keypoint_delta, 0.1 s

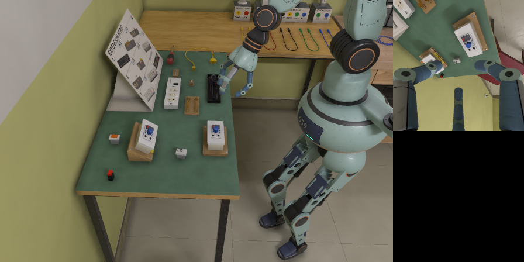R 112 607 899, -42 89 -15, 48 8 -87, 64, tips 0 -40 147, 35 20 146, -35 20 147. Base. Camera 1628, 1 66 75, 100 -2 0

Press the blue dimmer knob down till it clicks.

R507488501490494503494497495t500500500i500500500m501500500
